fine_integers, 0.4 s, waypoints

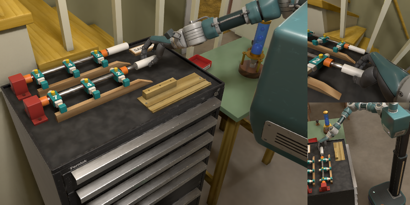R 641 -288 45, 31 36 -88, 94 -25 23, 24, tips 15 26 124, 24 64 125, 7 65 125, -10 43 56, -22 42 51. Base. Camera 19 472 651, 47 -61 -64, -78 -63 2
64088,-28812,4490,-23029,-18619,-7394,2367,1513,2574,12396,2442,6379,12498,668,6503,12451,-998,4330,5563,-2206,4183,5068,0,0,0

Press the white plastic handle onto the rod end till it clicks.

64098,-28535,4526,-23032,-18627,-7391,895,1701,4306,11927,2284,5431,12219,618,5831,12201,-1027,4267,5589,-2174,4182,5059,1,0,-4
